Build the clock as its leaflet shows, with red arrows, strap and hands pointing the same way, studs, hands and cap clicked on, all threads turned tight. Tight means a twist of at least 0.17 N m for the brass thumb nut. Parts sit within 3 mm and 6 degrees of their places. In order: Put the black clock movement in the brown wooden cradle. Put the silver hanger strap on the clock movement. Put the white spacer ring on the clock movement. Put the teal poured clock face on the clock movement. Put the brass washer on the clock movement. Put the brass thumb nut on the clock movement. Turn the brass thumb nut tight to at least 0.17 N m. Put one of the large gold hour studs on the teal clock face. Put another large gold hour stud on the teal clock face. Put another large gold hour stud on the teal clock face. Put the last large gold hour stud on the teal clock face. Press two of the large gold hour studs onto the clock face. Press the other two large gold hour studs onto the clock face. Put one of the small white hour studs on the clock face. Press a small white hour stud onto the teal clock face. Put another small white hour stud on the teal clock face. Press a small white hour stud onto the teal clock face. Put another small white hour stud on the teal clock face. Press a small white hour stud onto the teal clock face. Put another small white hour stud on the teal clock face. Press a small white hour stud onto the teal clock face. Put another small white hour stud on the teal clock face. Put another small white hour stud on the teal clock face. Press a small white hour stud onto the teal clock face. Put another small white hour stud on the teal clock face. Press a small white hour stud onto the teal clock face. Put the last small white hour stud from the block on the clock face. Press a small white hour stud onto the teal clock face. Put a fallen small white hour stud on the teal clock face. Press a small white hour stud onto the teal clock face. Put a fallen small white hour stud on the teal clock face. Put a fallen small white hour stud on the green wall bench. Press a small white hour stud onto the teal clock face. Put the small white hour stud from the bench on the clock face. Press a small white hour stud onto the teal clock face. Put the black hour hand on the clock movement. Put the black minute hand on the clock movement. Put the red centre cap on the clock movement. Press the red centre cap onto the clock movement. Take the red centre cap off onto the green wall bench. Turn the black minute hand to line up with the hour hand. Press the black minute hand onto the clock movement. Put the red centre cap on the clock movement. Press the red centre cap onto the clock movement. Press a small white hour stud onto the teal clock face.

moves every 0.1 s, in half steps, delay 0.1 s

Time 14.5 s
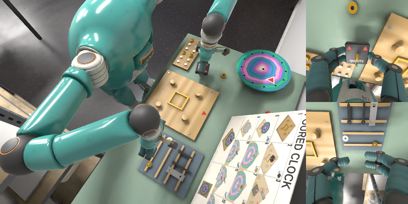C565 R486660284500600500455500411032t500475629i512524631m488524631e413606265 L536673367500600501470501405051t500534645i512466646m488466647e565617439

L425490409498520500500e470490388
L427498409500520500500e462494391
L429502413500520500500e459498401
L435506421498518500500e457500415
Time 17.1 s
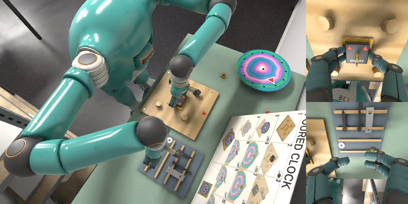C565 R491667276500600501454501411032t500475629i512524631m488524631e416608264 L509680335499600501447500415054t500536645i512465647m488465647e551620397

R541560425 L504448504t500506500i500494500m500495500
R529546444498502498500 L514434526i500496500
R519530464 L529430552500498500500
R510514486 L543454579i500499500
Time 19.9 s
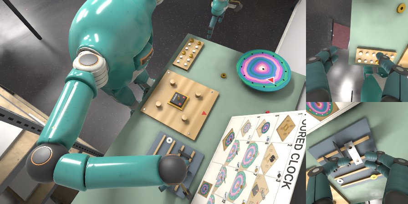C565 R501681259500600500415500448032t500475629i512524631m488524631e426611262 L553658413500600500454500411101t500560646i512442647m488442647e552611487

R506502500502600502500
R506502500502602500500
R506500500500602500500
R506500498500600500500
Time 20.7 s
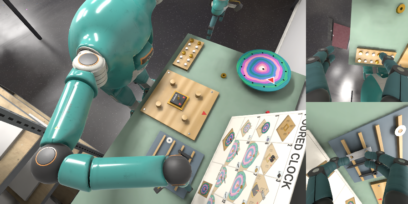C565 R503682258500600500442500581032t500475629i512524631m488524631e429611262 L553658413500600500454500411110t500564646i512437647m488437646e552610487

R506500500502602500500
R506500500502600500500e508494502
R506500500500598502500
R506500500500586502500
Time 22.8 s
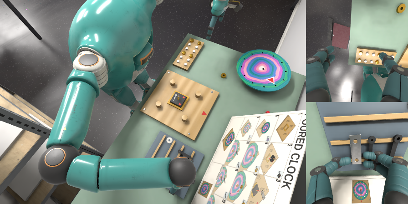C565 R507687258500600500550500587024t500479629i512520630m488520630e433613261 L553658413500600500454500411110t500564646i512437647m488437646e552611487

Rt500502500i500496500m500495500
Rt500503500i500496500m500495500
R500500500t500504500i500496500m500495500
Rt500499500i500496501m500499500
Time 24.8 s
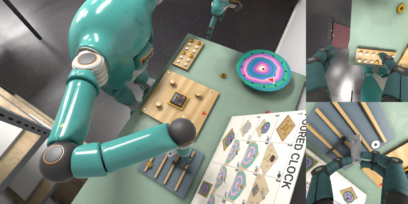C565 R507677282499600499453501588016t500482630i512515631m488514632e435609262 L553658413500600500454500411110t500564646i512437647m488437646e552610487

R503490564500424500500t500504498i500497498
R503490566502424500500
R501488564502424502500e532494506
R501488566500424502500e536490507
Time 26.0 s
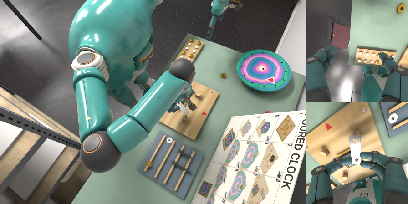C565 R509670324498600499421498439016t500482630i512514631m488514631e460608267 L553658413500600500454500411110t500564646i512437647m488437646e552611487

R501504546500444500500
R500510528500464500500
R500510514502484500500
hold
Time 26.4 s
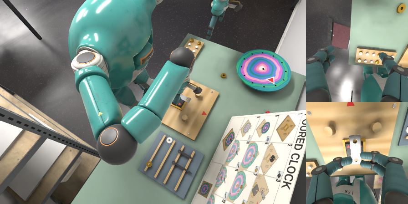C565 R509671333498600499448498415016t500482630i512514631m488514631e469608271 L553658413500600500454500411110t500564646i512437647m488437646e552610487

hold
hold
hold
R502512500
R504522502500498498500
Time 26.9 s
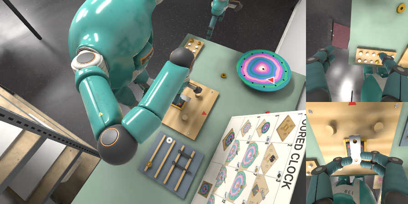C565 R509671333498600500448499415016t500482630i512514631m488514631e469608271 L553658413500600500454500411110t500564646i512437647m488437646e552610487

R504530502
R502534500
R500536500
R500532500
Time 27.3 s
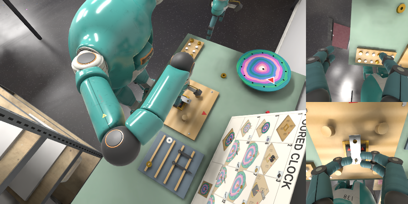C565 R510677334499600500449499414016t500482630i512514631m488514631e470612271 L553658413500600500454500411110t500564646i512437647m488437646e552610487

R500524500
R500516500
R500510500
hold
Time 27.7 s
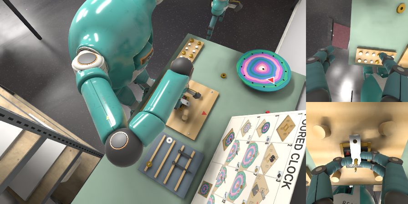C565 R510683334499600500449499414016t500481630i512514630m488514631e471615271 L553658413500600500454500411110t500564646i512437647m488437646e552610487

hold
R500502500t500502499i500498499m500498499
R500500500t500500501i500499500m500499500
R500492500t500498500i500502500m500502500
R500480500t500497500i500503500m500503500
R500462500t500494499i500507500m500508500
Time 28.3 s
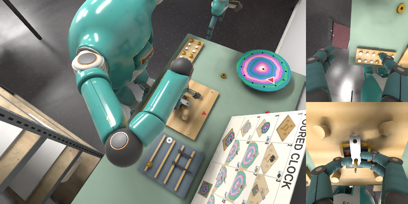C565 R510682334499600500449499414016t500481630i512514630m488514631e471615271 L553658413500600500454500411110t500564646i512437647m488437646e552610487

R500448498500506500500i500507500m500508499
R498446486500528500500e474464494
R492456474500554500500t500499500m500503500e462468489
R487480462500578500500e456484485
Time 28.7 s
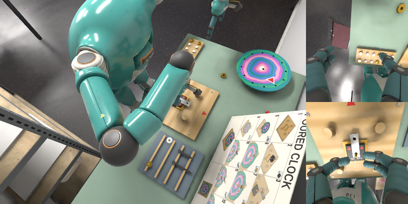C565 R510673333499600500441499419029t500476629i512521630m488522630e468609271 L553658413500600500454500411110t500564646i512437647m488437646e552610487

R487504454502592502500i500501500e452492483
R487514450502600502500
R487514452500602500500
R487518452500602500500
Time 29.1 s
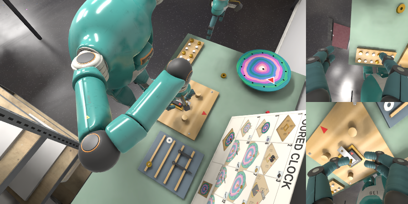C565 R507671323499600501404500472030t500475630i512523630m488523631e458607267 L553658413500600500454500411110t500564646i512437647m488437646e552610487

R487518450502602502500
R485516452502602502500
R487516452500602500500e456498493
R487516452502602502500e456496495
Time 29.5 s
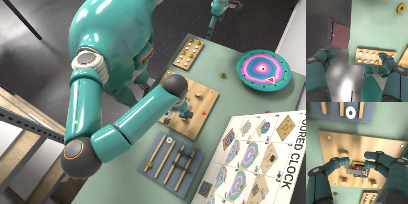C565 R504675313500600501411499546031t500475630i512523630m488523631e447608264 L553658413500600500454500411110t500564646i512437647m488437646e552610487

R487516450502602502500
R487516450502602502500
R485516452502600502500
R485516452502602500500
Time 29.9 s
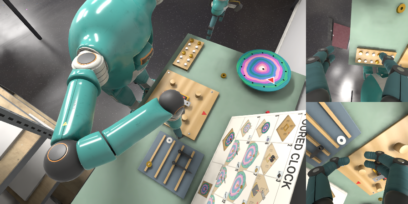C565 R501679302500600502467498594031t500475630i512523630m488523631e438608263 L553658413500600500454500411110t500564646i512437647m488437646e552610487

R487516454502596500500
R491518464502574502500
R494518478502546502500
R498512490500522500500
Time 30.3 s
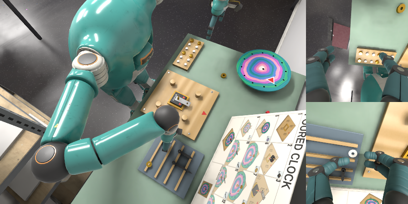C565 R499682293501600502534497594031t500475630i512523630m488523631e430610262 L553658413500600500454500411110t500564646i512437647m488437646e552610487

hold
hold
R500500502500500500500
hold
hold
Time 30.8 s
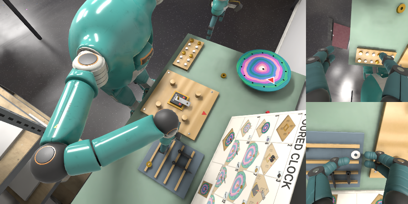C565 R498684292502600502543497590031t500475630i512523630m488523631e429610262 L553658413500600500454500411110t500564646i512437647m488437646e552610487

hold
R498510498
R498520496e500498500
R498520498500502500500
R502516500
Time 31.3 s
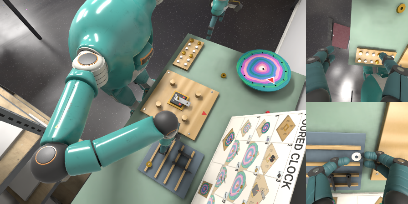C565 R498687291502600502543497590031t500475630i512523630m488523631e430610262 L553658413500600500454500411110t500564646i512437647m488437646e552610487

hold
hold
hold
Rt500506500i500495500m500495500
hold
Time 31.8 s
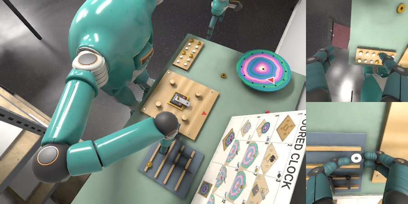C565 R498688291502600502544498590030t500475630i512523630m488523631e430611262 L553658413500600500454500411110t500564646i512437647m488437646e552610487

Ri500495500m500495500
Rt500503500i500495500m500495500
Rt500502500i500495500m500495500
Rt500502500i500495500m500495500
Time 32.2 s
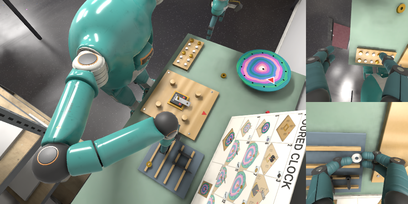C565 R498688291502600502544497590018t500481630i512517630m488517631e430611262 L553658413500600500454500411110t500564646i512437647m488437646e552610487

Rt500503500i500495500m500495500
Rt500499500i500501500m500495500
Rt500501498i500499499m500499499
Rt500503497i500498498m500498498
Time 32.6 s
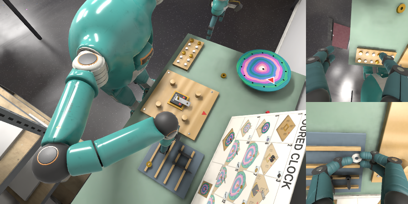C565 R498688291502600502544497590014t500482630i512514631m488512631e430611262 L553658413500600500454500411110t500564646i512437647m488437646e552610487

R500496500t500503498i500498499
R500488500t500503499i500497499
R500474502500494498500
R502462506500486498500
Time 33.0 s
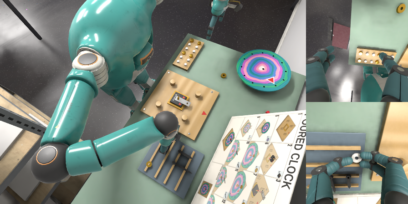C565 R498686291502600502544497590014t500482629i512514631m488512630e430610262 L553658413500600500454500411110t500564646i512437647m488437646e552610487

R504462516498468500500
R506476528496444500500
R509486536496430500500
R511488538498424500500
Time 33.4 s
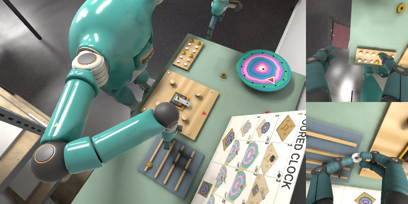C565 R499680296502600501514499599014t500482630i512514631m488512630e431609262 L553658413500600500454500411110t500564646i512437647m488437646e552610487

R511488538498424500500e532490504
R509488538498426498500
R511488538498424498500
R511488538498424500500
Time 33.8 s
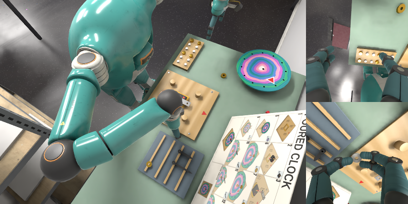C565 R501677304502600501459500591014t500482630i512514631m488512630e437608263 L553658413500600500454500411110t500564646i512437647m488437646e552610487

R509488538498424500500
R509488538498426500500
R509488538498426500500e538494509
R511488538498424500500e538492509
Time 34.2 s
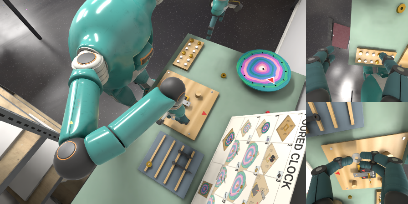C565 R503674312501600500416500554014t500482630i512514631m488512630e445608264 L553658413500600500454500411110t500564646i512437647m488437646e552610487

R511488536498424500500e536494509
R509488536498426500500
R509490538498426500500
R511488538498424500500
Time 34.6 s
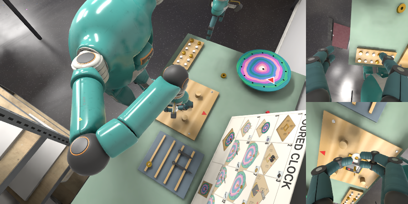C565 R506672320500600499400500501014t500482630i512514631m488512630e453606266 L553658413500600500454500411110t500564646i512437647m488437646e552610487

R511488538500424500500
R511488538500424500500i500496498m500498500e536494515
R509492536498426500500
R509494536498426500500m500499500
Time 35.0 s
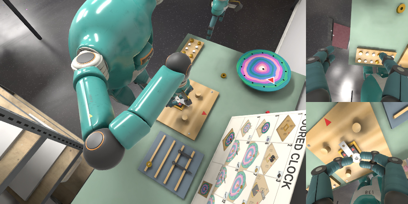C565 R508669328500600499416499446014t500482630i512514631m488512631e462606269 L553658413500600500454500411110t500564646i512437647m488437646e552610487

R508502532500436502500
R506510524500452502500
R502512514500472500500
hold
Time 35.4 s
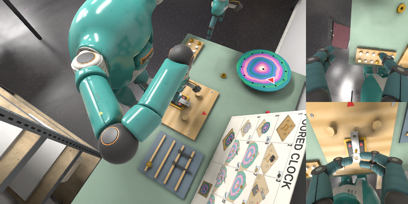C565 R509670335499600498445498416014t500482630i512514631m488512631e469608272 L553658413500600500454500411110t500564646i512437647m488437646e552610487

R500502500
hold
R500502500500500500500
R500500500
R500500500
hold
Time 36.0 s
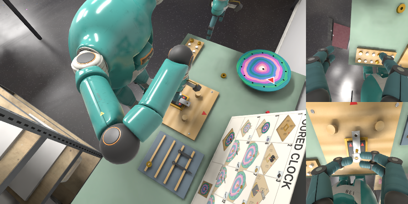C565 R509671335500600498447498415014t500482630i512514631m488512631e470608272 L553658413500600500454500411110t500564646i512437647m488437646e552610487

hold
R500512500500500502500
R498524500
R498532500500500502500
R500534500e504512498
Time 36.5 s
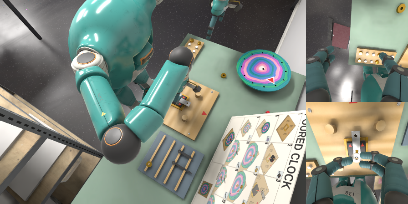C565 R509673335499600498447498415014t500482630i512514631m488512631e471610272 L553658413500600500454500411110t500564646i512437647m488437646e552610487

R500534500e504508498
R500530500e504512500
R500524500
R500516500
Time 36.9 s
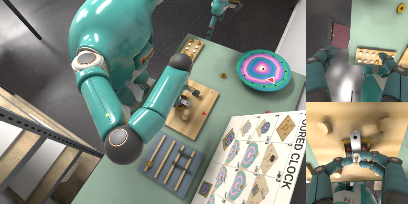C565 R509680335498600498447498415014t500482630i512514631m488512631e472612272 L553658413500600500454500411110t500564646i512437647m488437646e552610487

R500508500
hold
hold
Rt500501500i500498499 L522504494498486500500
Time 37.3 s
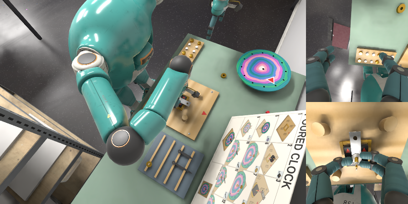C565 R509682335498600498447498415014t500482630i512514630m488513631e472614272 L553658413500600500454500411110t500564646i512437647m488437646e552610487

R500498500t500500501i500499500m500499500 L548508485496472502500
R500492500t500498500i500502500m500502500 L578514475494456506500
R500482500t500497500i500503500m500503500 L600518467494442508500
R500474500t500494499i500507500m500509500 L611520462494434508500
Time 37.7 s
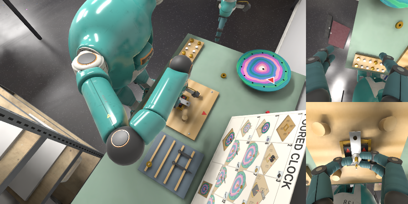C565 R509682335498600498447498415014t500482630i512514630m488512631e472613272 L563660410498600497472496404110t500564646i512437647m488437646e554612485

R502470500t500488500i500514500m500516500 L613520462494432508500e525516452
R506466500500504500500t500484505i500521508m500522507 L615520462494430508500e525514450
R512466500502508500500t500482513i500525516m500525516 L615518462494432510500e527516438
R526468502502516498500t500477514i500526514m500526514 L615518462494432512500
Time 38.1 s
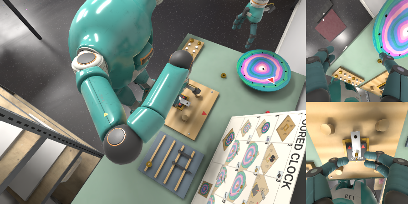C565 R510675335498600498446498416040t500470631i512527633m488527633e471610272 L587664402493599490523492403110t500564646i512437647m488437646e560617475

R540470503502526498500t500472510i500523508m500523508 L615518462496434512500
R548476505504530498500i500518502m500518502 L604516466498440510500
R554480505506534496500 L590512471498448510500
R560488505506538496500 L566508477498462508500
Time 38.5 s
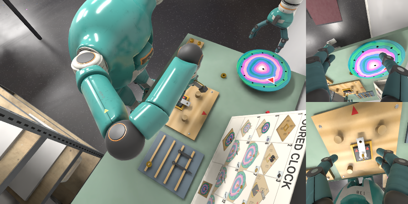C565 R517669336500600500433500426100t500440646i512557647m488557647e474608274 L611668394488598483566495425110t500564646i512437647m488437646e565621457

R566494505506542496500 L544506483498474504500
R570498507506544496500i500501500 L522502492500486500500
R570500507506544496500e530498524 L508500498
R568504505506542498500t500499500
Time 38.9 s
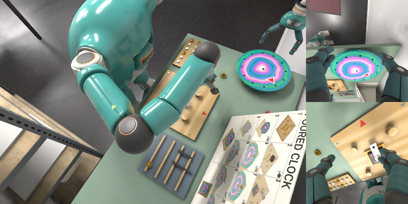C565 R531667337503600504414505450108t500437646i512562647m488562647e480608278 L621670391487597479580498441110t500564646i512437647m488437646e566622444

R570504505508544498500
R570508505508544498500
R570506507508544498500
R568506507510542498500
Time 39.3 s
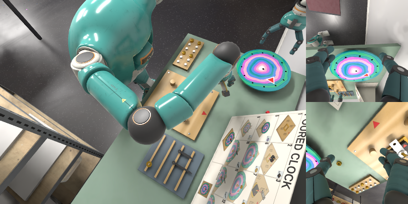C565 R547668338506599508402508481110t500436646i512563647m488562647e487609284 L621670391488597480581498441110t500564646i512437647m488437646e566622444

R568504507510542498500
R568506505510544500500
R570506505510544500500
R566506505510542500500
